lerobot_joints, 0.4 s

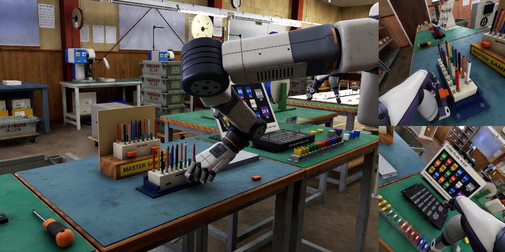R joints 10 139 -50 130 -36 3 155, 356 -471 209, 0 0 -100, 100 0 0, 96, tips 15 -12 123, 21 106 124, 4 106 125, -13 107 122, -28 104 102. L joints 82 30 -121 110 -139 97 2, 510 193 15, 42 -6 -91, -19 -98 -2, 12, tips 17 -28 106, 18 -65 107, 6 -45 63, -10 -43 56, -22 -42 51. Torso joints 701. Base. Camera -24 963 372, 58 -79 -20, -80 -59 2
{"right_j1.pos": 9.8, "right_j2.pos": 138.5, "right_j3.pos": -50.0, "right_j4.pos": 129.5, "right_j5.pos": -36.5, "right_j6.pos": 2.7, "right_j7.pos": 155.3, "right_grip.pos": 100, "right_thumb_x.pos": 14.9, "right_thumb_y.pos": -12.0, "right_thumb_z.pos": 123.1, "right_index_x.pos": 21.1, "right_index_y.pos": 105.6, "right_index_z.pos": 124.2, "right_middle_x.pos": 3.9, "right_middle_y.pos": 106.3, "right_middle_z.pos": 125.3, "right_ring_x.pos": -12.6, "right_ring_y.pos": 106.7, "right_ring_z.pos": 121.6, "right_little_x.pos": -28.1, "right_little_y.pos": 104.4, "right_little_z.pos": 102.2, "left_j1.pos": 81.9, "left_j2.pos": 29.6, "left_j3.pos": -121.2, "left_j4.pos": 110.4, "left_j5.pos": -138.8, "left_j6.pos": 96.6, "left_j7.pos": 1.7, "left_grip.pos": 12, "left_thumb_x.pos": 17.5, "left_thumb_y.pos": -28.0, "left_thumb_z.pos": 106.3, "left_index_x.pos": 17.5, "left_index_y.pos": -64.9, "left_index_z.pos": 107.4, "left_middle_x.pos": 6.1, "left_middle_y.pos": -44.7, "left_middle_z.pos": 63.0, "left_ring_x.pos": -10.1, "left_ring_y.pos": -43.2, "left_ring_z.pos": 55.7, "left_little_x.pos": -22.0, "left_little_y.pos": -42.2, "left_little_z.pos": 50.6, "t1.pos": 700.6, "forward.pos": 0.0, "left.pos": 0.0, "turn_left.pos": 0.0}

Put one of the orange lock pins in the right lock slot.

{"right_j1.pos": 9.6, "right_j2.pos": 138.4, "right_j3.pos": -49.9, "right_j4.pos": 129.4, "right_j5.pos": -36.5, "right_j6.pos": 2.8, "right_j7.pos": 155.3, "right_grip.pos": 100, "right_thumb_x.pos": 14.9, "right_thumb_y.pos": -12.0, "right_thumb_z.pos": 123.1, "right_index_x.pos": 21.1, "right_index_y.pos": 105.6, "right_index_z.pos": 124.3, "right_middle_x.pos": 3.9, "right_middle_y.pos": 106.3, "right_middle_z.pos": 125.3, "right_ring_x.pos": -12.6, "right_ring_y.pos": 106.7, "right_ring_z.pos": 121.6, "right_little_x.pos": -28.1, "right_little_y.pos": 104.4, "right_little_z.pos": 102.2, "left_j1.pos": 81.8, "left_j2.pos": 28.5, "left_j3.pos": -120.1, "left_j4.pos": 107.8, "left_j5.pos": -137.3, "left_j6.pos": 96.5, "left_j7.pos": 1.2, "left_grip.pos": 0, "left_thumb_x.pos": 18.5, "left_thumb_y.pos": -37.0, "left_thumb_z.pos": 103.2, "left_index_x.pos": 19.8, "left_index_y.pos": -52.9, "left_index_z.pos": 103.4, "left_middle_x.pos": 6.1, "left_middle_y.pos": -44.7, "left_middle_z.pos": 63.6, "left_ring_x.pos": -10.1, "left_ring_y.pos": -43.7, "left_ring_z.pos": 55.1, "left_little_x.pos": -21.6, "left_little_y.pos": -42.2, "left_little_z.pos": 50.5, "t1.pos": 700.6, "forward.pos": 0.0, "left.pos": -0.1, "turn_left.pos": 0.0}
